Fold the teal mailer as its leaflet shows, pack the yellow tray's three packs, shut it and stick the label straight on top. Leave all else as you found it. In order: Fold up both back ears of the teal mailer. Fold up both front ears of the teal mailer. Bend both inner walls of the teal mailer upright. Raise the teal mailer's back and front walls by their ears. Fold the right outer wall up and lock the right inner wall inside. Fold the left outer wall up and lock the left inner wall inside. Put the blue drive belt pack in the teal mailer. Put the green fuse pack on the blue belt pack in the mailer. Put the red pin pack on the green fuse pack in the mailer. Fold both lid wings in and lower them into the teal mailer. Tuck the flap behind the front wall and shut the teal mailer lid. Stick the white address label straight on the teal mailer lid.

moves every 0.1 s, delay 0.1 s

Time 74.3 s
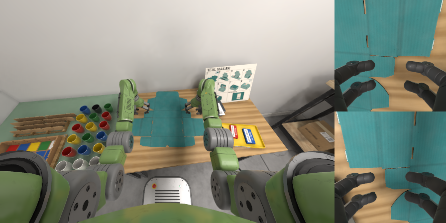C555 R546667368486599500401486500047t518469631i518531631m482531631r482469631e551609291 L452667368514599500401514500047t518531631i518468631m482468631r482532631e447620292 E500554

R500521499e500522501 L500521499e500522501
R500518499e500520501 L500518499e500520502
R500512499e500516501 L500511499e500516502
L500504499
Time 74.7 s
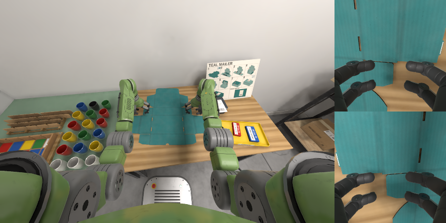C555 R546666368486599500401486500047t518469631i518531631m482531631r482469631e551608291 L452666368514599500401514500047t518531631i518468631m482468631r482532631e447619292 E500554

hold
hold
hold
hold
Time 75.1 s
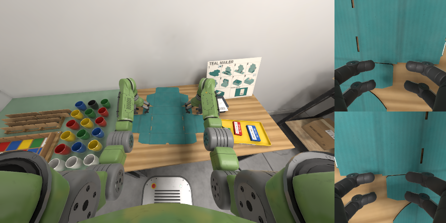C555 R546665368486599500401486500047t518469631i518531631m482531631r482469631e550608291 L452665368514599500401514500047t518531631i518468631m482468631r482532631e447619293 E500554

R501501502501500503500 L501500502500500497500
R501502506501500506500 L502501506500500494500
R501503511500500509500 L502503511500500491500
R501505513500500512500 L503505513500500489500
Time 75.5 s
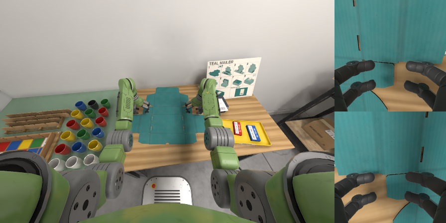C555 R546666370482598500402482500047t518469631i518531631m482531631r482469631e552608292 L453666370518598500402518500047t518531631i518468631m482468631r482532631e446618294 E500554

R502504512500500511500 L503504512501499490500
R501502508501500508500 L502502508501499492500
R500500503 L501500503
hold
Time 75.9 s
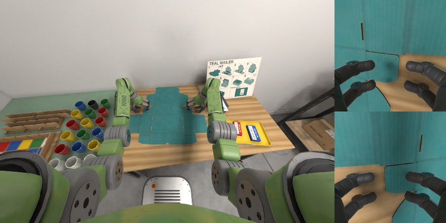C555 R546667374468595500405468500047t518469631i518531631m482531631r482469631e556606297 L454667375531595500405531500047t518531631i518468631m482468631r482532631e443616298 E500554

hold
hold
R498503499 L503504499
R496507499 L506508498500501500500
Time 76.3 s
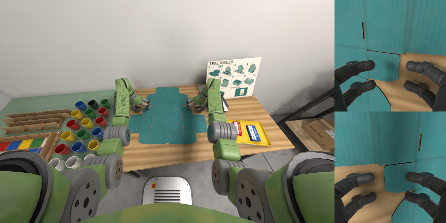C555 R546668375467595501405467500047t518469631i518531631m482531631r482469631e556607298 L454667375532595500405532500047t518531631i518468631m482468631r482532631e443617299 E500554

R495510498499500500500 L506510498
R496510498 L504510498
R498507499 L502508499
R499506498 L501505499
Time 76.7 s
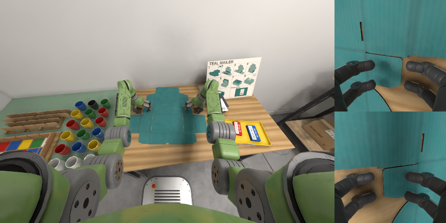C555 R544671375467595500405467500047t518469631i518531631m482531631r482469631e555608298 L456671375532595500405532500047t518531631i518468631m482468631r482532631e444618298 E500554

L501506499500500499500
Lt500501500
hold
hold
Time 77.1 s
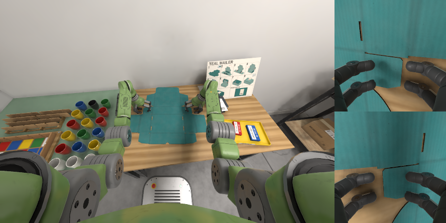C554 R544672376469595500405469500047t518469630i518531631m482531631r482469631e555608299 L456672376531595500405531500046t518531630i518468631m482468631r482532631e444618299 E500554

L503504498t500501501
R498504498 L505503498
R497503497 L507503497
R496502497 L508502497t500499501
